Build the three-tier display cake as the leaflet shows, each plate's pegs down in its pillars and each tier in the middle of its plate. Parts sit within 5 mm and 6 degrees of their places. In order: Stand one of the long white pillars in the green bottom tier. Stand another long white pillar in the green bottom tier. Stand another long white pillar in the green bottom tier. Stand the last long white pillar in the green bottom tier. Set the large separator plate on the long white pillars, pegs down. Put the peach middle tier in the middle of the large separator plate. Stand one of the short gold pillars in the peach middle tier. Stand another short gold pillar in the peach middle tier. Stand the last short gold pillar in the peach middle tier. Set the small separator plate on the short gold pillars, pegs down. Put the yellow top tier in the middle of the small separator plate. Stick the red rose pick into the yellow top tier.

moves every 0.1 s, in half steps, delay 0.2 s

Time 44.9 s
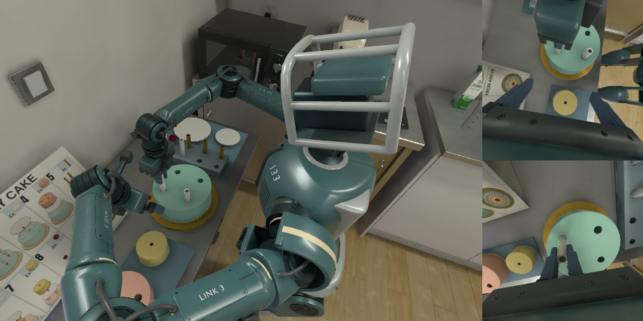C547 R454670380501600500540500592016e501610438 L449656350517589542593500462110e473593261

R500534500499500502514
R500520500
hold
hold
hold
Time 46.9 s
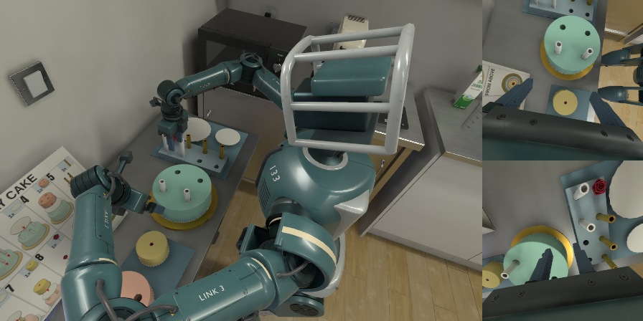C547 R459667422500600499540501592040e519609464 L449656350517589543593500462110e473593261

R505524544
R501518518
hold
hold
hold
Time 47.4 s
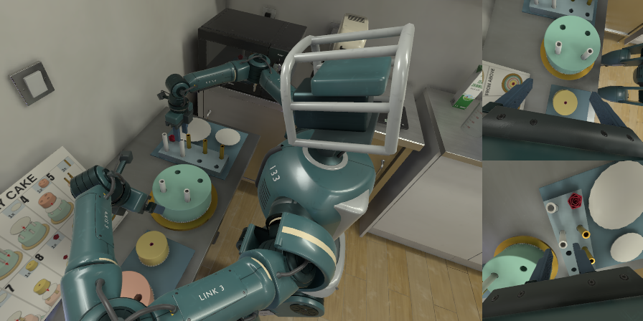C547 R461671437500600500540500592040e527612471 L449656350517589542593500462110e473593261

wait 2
R498514499500500500497
R498528499500500500491
R498544499
R500550500500500500497
R500548500
R500534500e498506499
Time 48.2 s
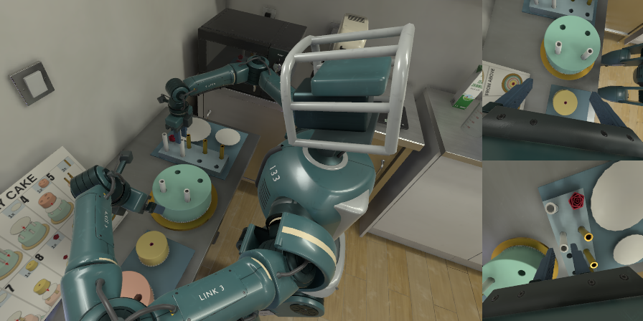C547 R461676436500600500540500592031e527615471 L449656350517589542593500462110e473593261

R500518500
R500504500
hold
R500500500500500500472
hold
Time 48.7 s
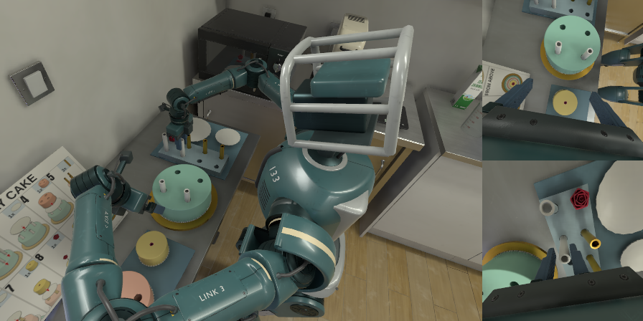C547 R461683436500600500540500592028e526617471 L449656350517589542593500462110e474594261

hold
hold
hold
hold
hold
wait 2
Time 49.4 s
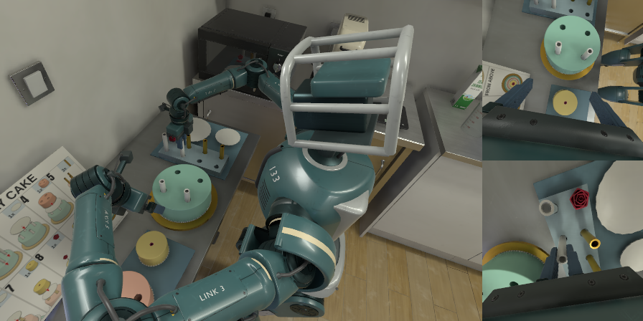C547 R461683436500600500540500592016e526617471 L449656350517589542593500462110e474594261

hold
R498480499e500484500 Le496490502
R500458500e500476500
R500432500e504466501
R501418498e507466500
R504402491e505458496
R512406477e500460493
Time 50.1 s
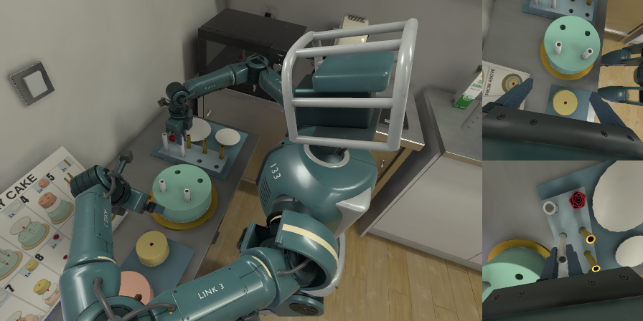C547 R461674436499600500540500592016e527610471 L449656350517589542592500462110e473592261

R527432450e499466492
R538462424
R547486408
R550498405
R550504405
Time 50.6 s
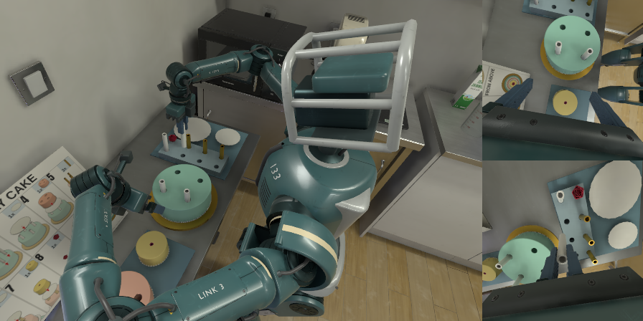C547 R466656427499600500540500592016e527603469 L449656350517589542593500462110e473592261

R547504405
R546504407
R543506415
R532514436e476492475
R520520463e485496484
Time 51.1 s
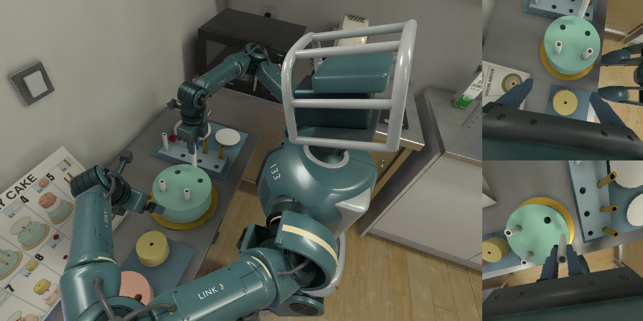C547 R479656400500600500540500592016e519600461 L449656350517589542593500462110e473592261

R509516484
hold
hold
hold
hold
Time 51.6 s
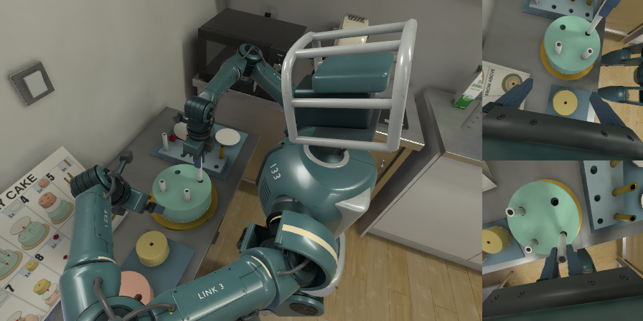C547 R483659392500600500540500592016e516600459 L449656350517589542592500462110e473592261

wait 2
R499502502
R500506503
R501510506
R502510504
R502510501
R500508500
R500508500
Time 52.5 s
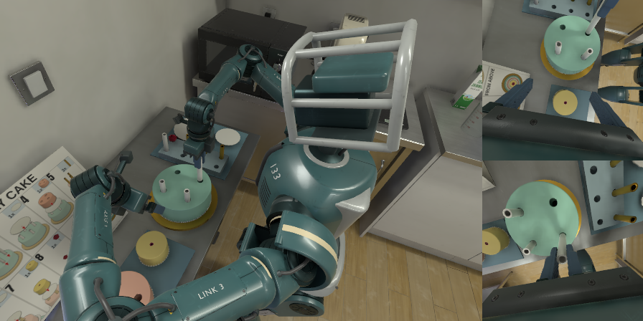C547 R483661393500600500540500592016e517601460 L449656350517589542593500462110e473592261

R500508500499500502500
R500510500
R500510500
R500508500
hold
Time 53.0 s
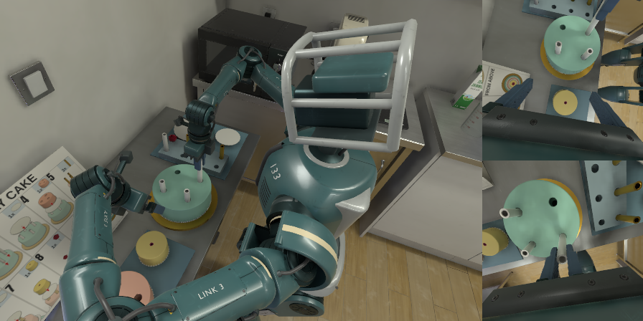C547 R483664393500600500540501592016e517602460 L449656350517589542593500462110e473592261

R500502500
hold
hold
R500514500
R500530500
R500544500
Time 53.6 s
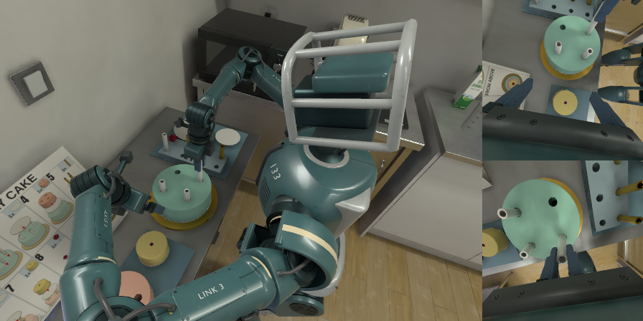C547 R483665393500600500540501592016e516602460 L449656350517589542593500462110e473592261

R500548500
R500544500
R498534499500500500514
R500520500
R500508500
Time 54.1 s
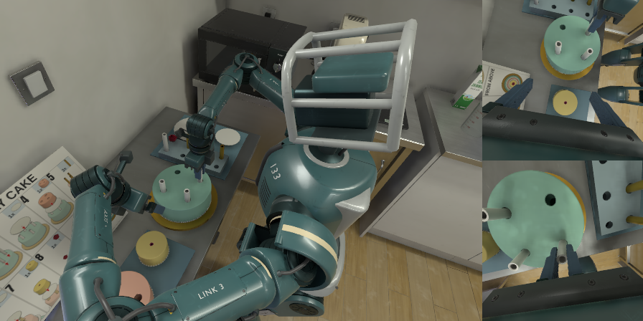C547 R483676393500600500540500592016e515608460 L449656350517589542593500462110e473592261

hold
hold
hold
hold
R500480500500500500504
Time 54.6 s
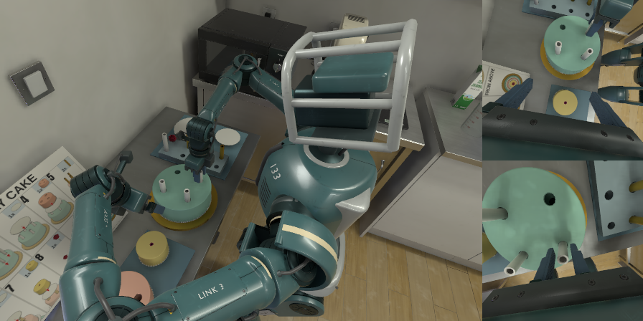C547 R483678393500600500540500592030e515609460 L449656350517589542593500462110e473592261

R499458502500500500510
R489440515
R475438531
R454462556
R440488575
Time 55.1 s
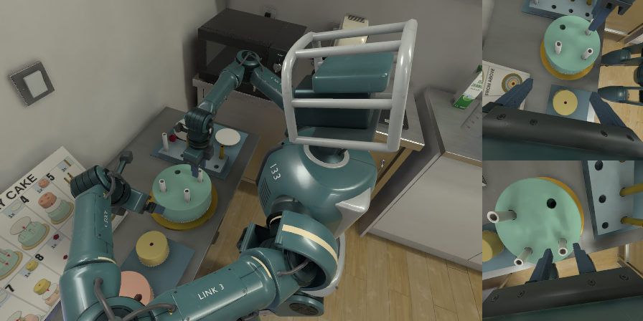C547 R482668395500600500540500592040e516606460 L449656350517589542593500462110e473592261

R433504585
R432506586
R430506585e507508508
R430506585e498502499
R431504584e494504495
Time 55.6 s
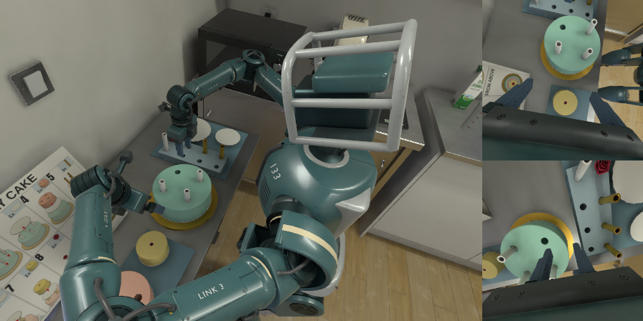C547 R464666417500600499540501592040e521607465 L449656350517589542593500462110e473592261

R431504584e487508491
R433504582503500500500e477516483
R437506576e474514478
R455516554500500500500
R475522531
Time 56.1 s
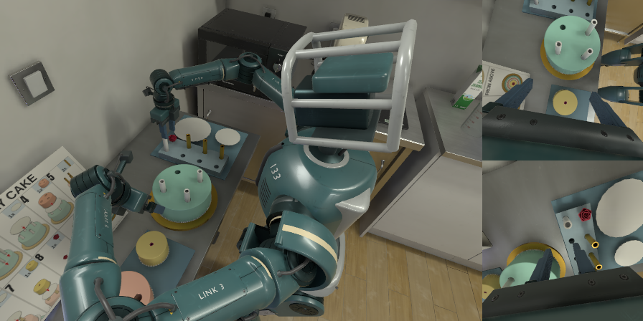C547 R448667437500600500540500592040e518609464 L449656350517589542593500462110e473592261

R490518510
R496506502
hold
hold
hold
R497512500500500500496
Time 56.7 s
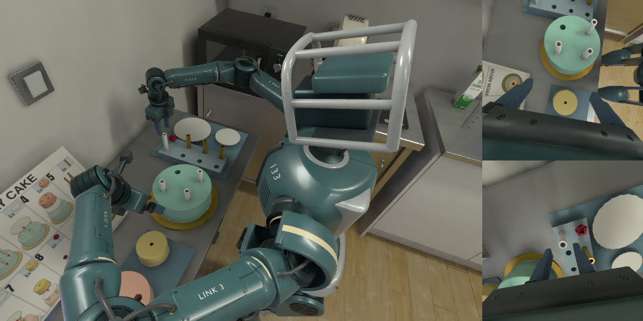C547 R443671443500600499540500592040e515611461 L449656350517589542593500462110e473592261

R497526500500500500491
R497542500
R499548502500500500488
R500544500
R500534500
R500518500
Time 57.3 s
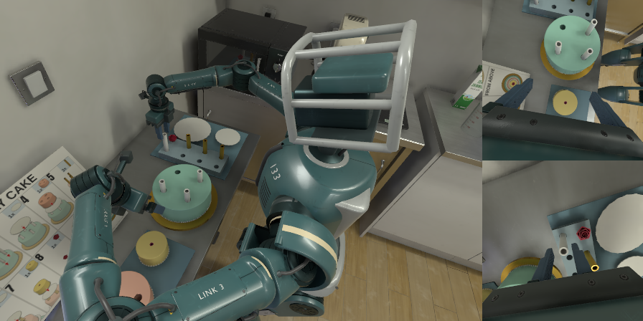C547 R443678443500600500540500592030e515615461 L449656350517589542593500462110e473592261

R500506500
hold
R500498500500500500472
hold
hold
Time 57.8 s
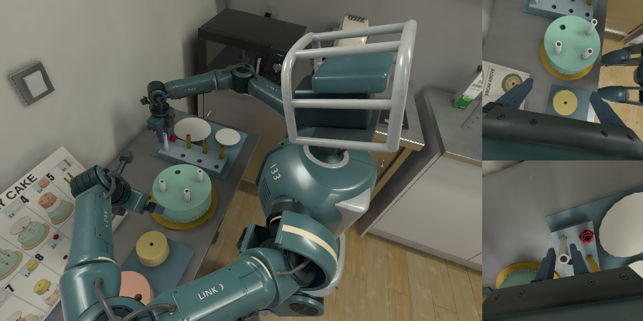C547 R443683443500600500540500592028e514617461 L449656350517589542593500462110e473592261

hold
hold
hold
R500482500
R500462500
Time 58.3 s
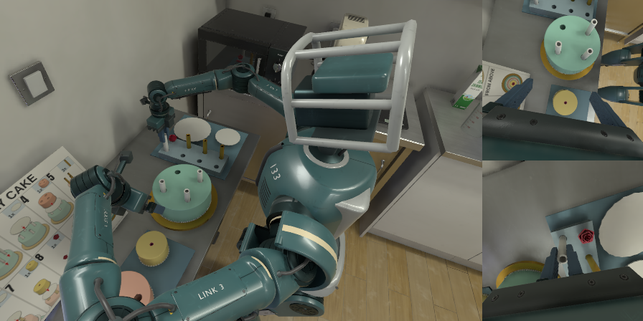C547 R443683443500600500540500592016e514617461 L449656350517589542593500462110e473592261

R500436500
R501420498
R504408491
R510408480
R521430454
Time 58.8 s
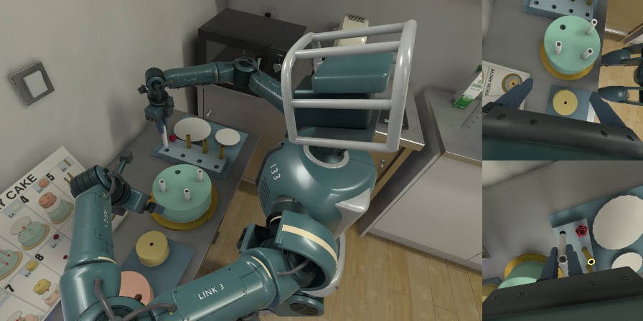C547 R443669443500600499540501592016e515612461 L449656350517589542593500462110e473592261

R532458429500500500500
R541484413
R544496409
R544502406e497482490
R543502407e492484487
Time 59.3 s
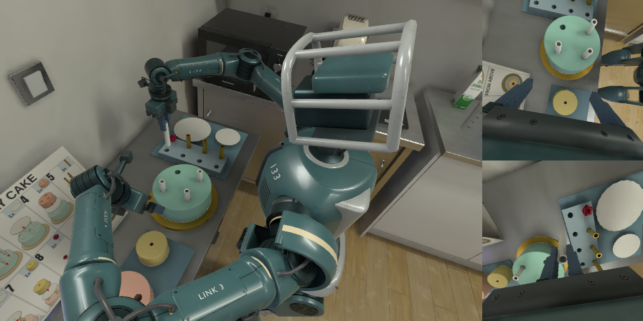C547 R451656425500600500540500592016e517604461 L449656350517589542592500462110e473592261

R542504412500500500500
R537506418
R526514440
R517520463
R508516486
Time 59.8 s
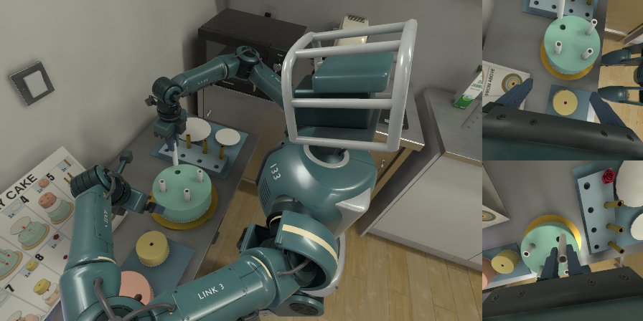C547 R461657404500600500540500592016e514601457 L449656350517589542593500462110e473592261

hold
hold
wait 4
R497504500
R497508500
R497510500
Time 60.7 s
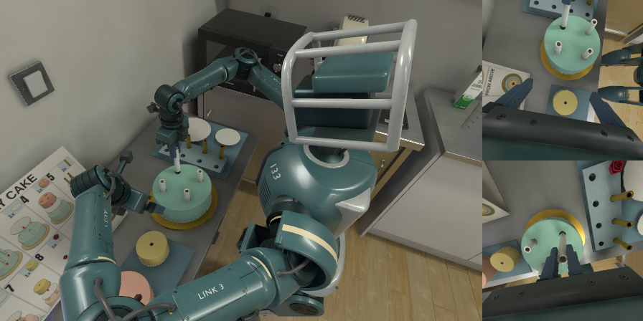C547 R462659401500600500540500592016e513602456 L449656350517589542593500462110e473592261

R497510500
R497508500
R500508500
R500508500
R500510500
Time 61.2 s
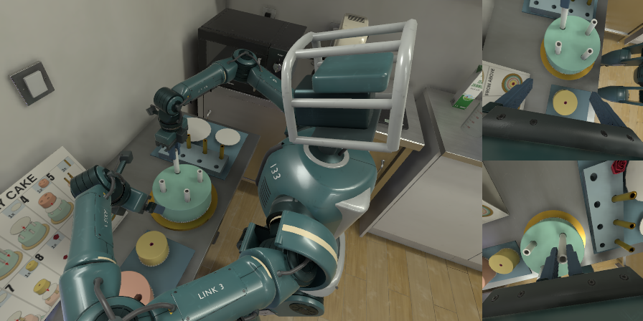C547 R462662401500600500540500592016e513603456 L449656350517589542593500462110e473592261

R500510500
R500510500
R500506500
hold
hold
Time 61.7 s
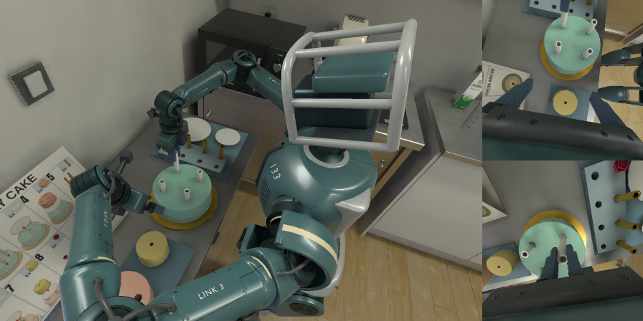C547 R462664401500600500540500592016e512604456 L449656350517589542593500462110e473592261

R500516500
R500532500
R500544500
R500548500
R501544498
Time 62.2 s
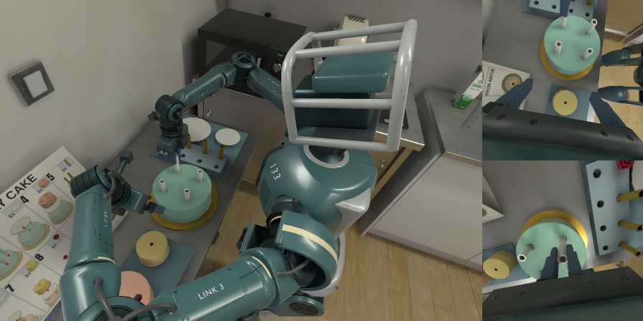C547 R462669402500600500540500592016e512607456 L449656350517589542593500462110e473592261

R500534500499500502514
R500520500
hold
hold
hold
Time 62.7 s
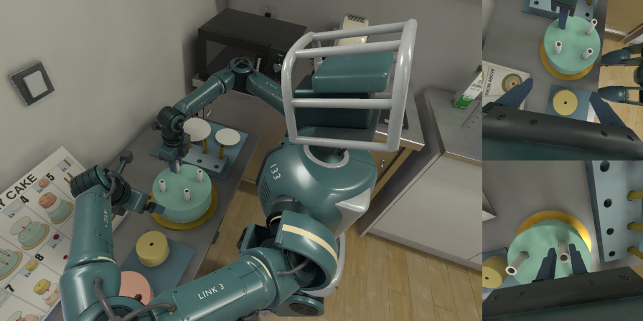C547 R462677402500600499540501592030e511611456 L449656350517589542593500462110e473592261

hold
hold
R500480500500500500506
R499460502500502500520
R495440511500512500500
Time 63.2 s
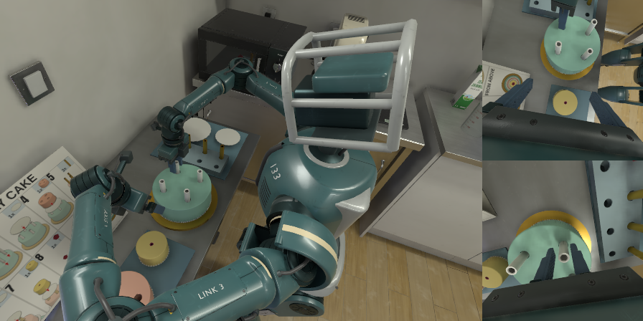C547 R462677401500600499540501592030e511611456 L449656350517589542593500462110e473592261

R487434525500526500522
R471452546500548500500
R461482563500566500519
R456500574500576500500e508492506
R456502577500578500519e506496505
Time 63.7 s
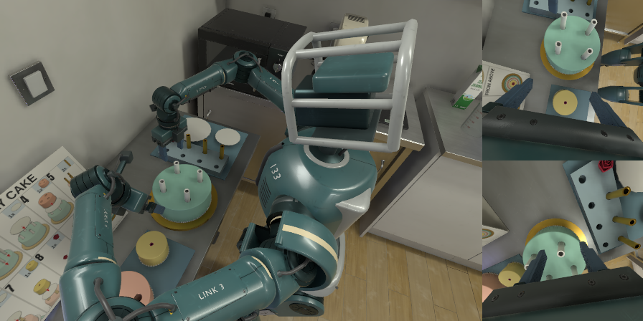C547 R456664410500600499567500575073e514605458 L449656350517589542593500462110e473592261

R456498574502578501500
R456500574502578501518
R458500571500574503500
R460500568499570502509
R468500554500556500500
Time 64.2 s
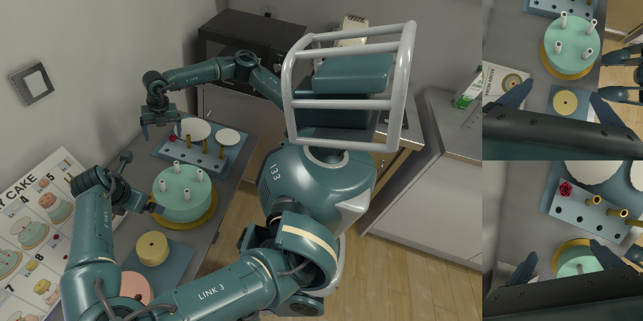C547 R445664429500600500599500514104e514605458 L449656350517589542593500462110e473592261

R478500536502538501500
R489500519502520501500
hold
hold
hold
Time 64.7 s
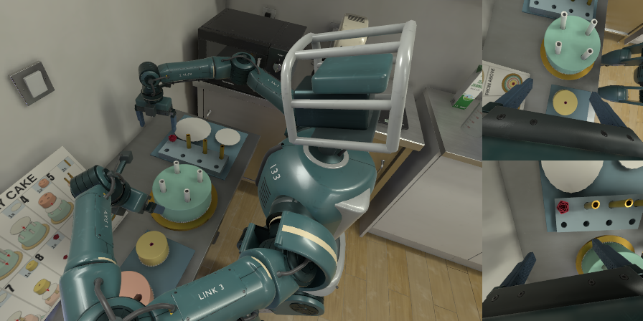C547 R440664438500600500599500483110e512606456 L449656350517589542593500462110e473592261

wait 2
B500498499
B500493498
B501487496
B501481494
B502476492
